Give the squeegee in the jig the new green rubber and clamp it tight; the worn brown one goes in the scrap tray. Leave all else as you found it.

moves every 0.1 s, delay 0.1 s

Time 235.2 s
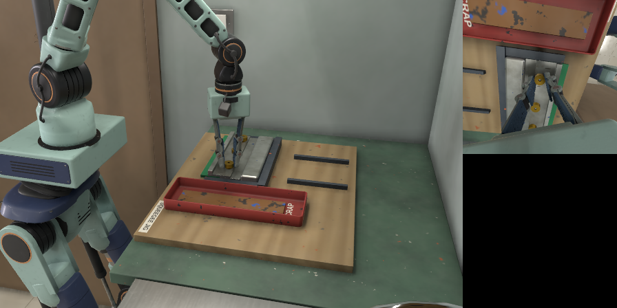C526 R499640530500600501400500495023e437509514

R499502500499558501500
R499502500500558501500
R499502500500559501500
R499501500500559501500
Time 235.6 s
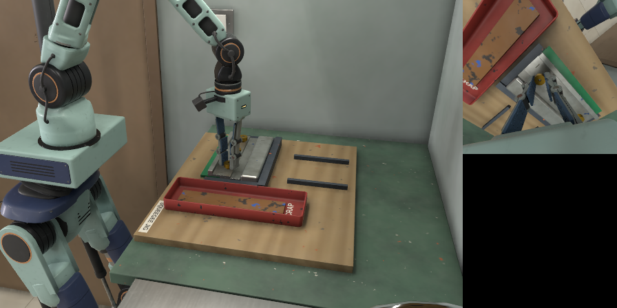C526 R499640530501600500432501573023e437508521

R499501500500559501500
R499502500501559501500
R499502500501558501500
R499502500501558501500
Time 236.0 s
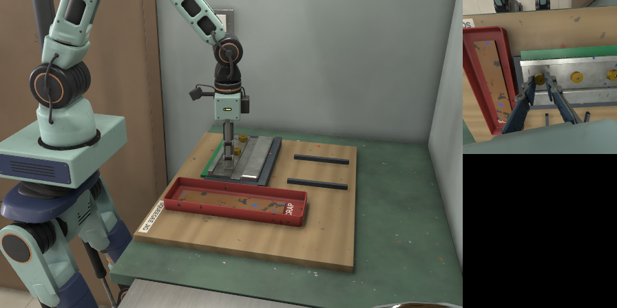C526 R499640530501600500514500599023e437507526

R499501501501559501500
R499501501500558501500
R499501501500558501500
R499501501501559501500
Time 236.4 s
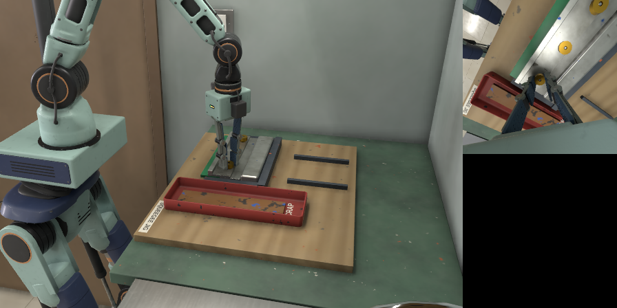C526 R498640530501600500585500552023e437507531

R499501501501559501500e501501506
R499501501500558501500
R500501501500558501500
R500501501500559501500
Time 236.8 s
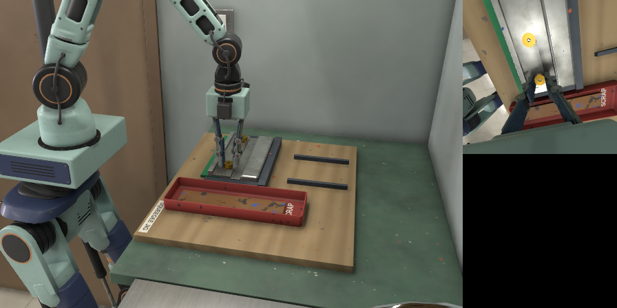C526 R498640530500600500594500467023e437507534

R500501501500558501500
R500501501501558500500
R500501501501559500500
R500501500501555501500
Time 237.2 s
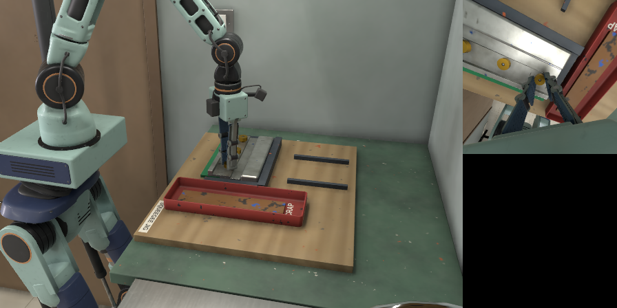C526 R498640530501600500534500406023e437508539

R500501500500534501500
R500501500500512500500
hold
hold
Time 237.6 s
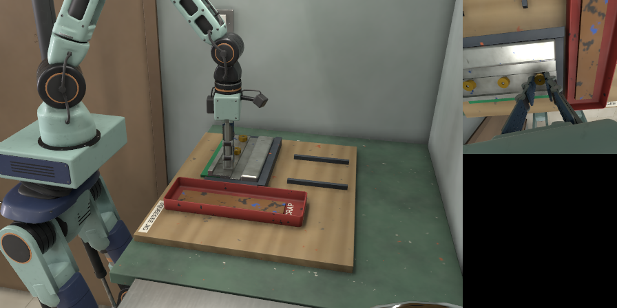C526 R498640530500600500493500400023e437508542

R500501500500499500511
hold
hold
hold
R500500500500487500500
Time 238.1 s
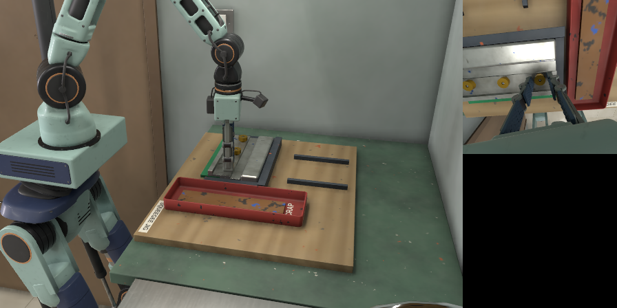C526 R498641530500600500493500400034e438508542

R500500500500463500500
R500500500500447500500
R500500500500442500500
R500500500500442499500
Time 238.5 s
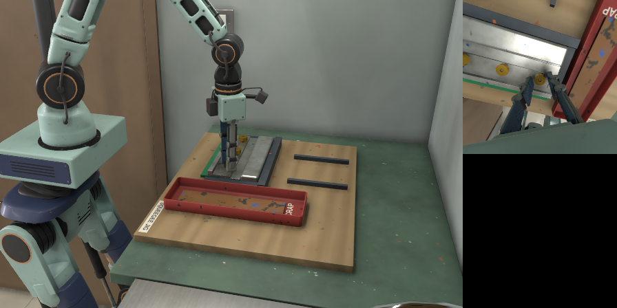C526 R498641530500600500539500408034e438508540

R500500500500442499500
R500500500500441500500
R500500500500441500500
R500500500500442500500
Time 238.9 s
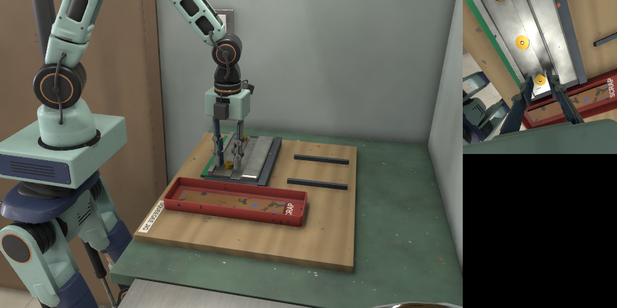C526 R498641530500600500596500472034e437507535

R500500500500442500500
R500500500500442500500
R500500499500441500500
R500500500500441500500
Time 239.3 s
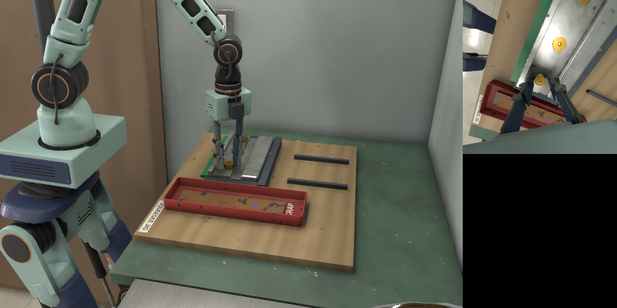C526 R498641530500600500583500556034e437507531

R500500500500442500500
R500500500500442500500
R500500500500442500500
R500500500500442499500
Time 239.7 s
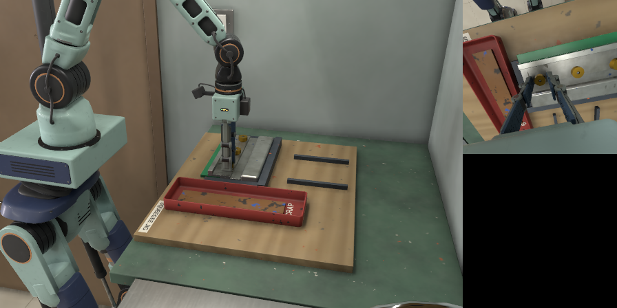C526 R498640530500600500509500600034e437508526

R500500500501442499500
R500499500500442500500
R500499500500442500500
R500500500500442500500
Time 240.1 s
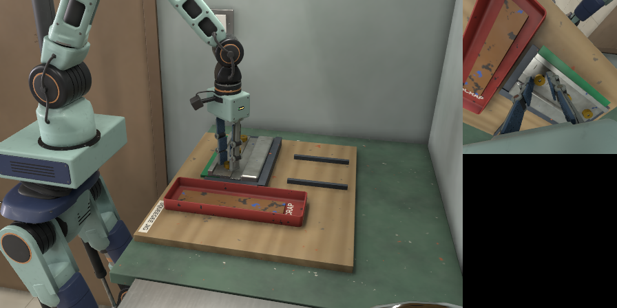C526 R498640530500600500428500570034e437508521

R500501499500441500500
R500500500500441499500
R500500500500441499500
R500500500500442500500
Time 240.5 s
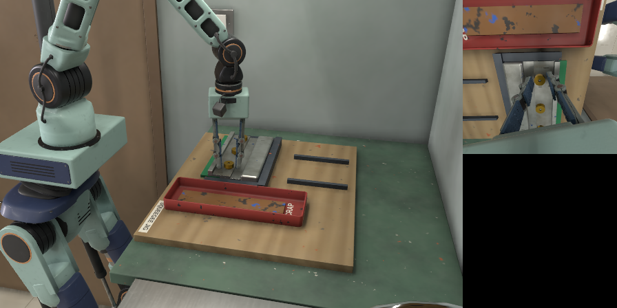C526 R499640530500600500401500489034e437509515

R500500500500442500500
R500500500500442500500
R499500500500442499500
R500500500501442499500
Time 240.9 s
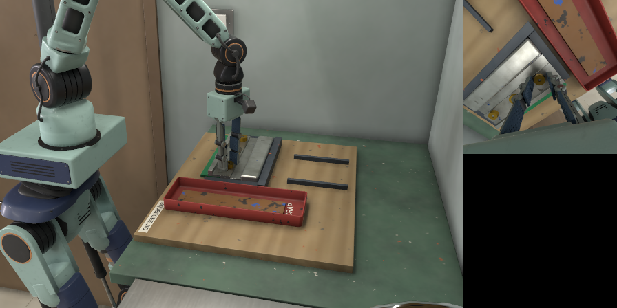C526 R498640530500600500446499416034e438511508

R500500500500441500500
R501500500500455500500e503512475
R500500500500478500500
hold
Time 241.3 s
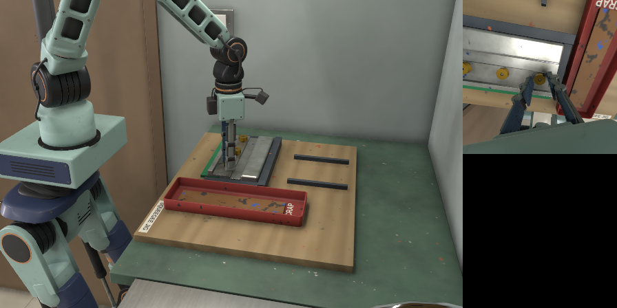C526 R499640530500600500524500403034e438515498

hold
hold
R500500500500501500481
hold
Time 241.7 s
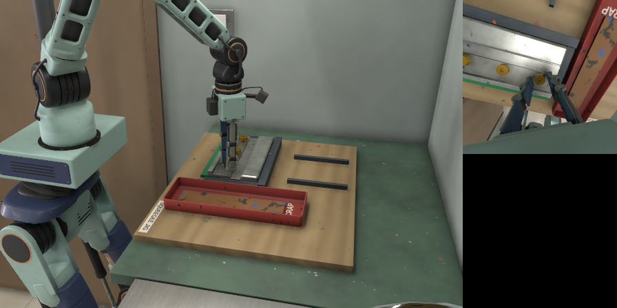C526 R499640530500600500528500404034e438516497

hold
hold
hold
hold
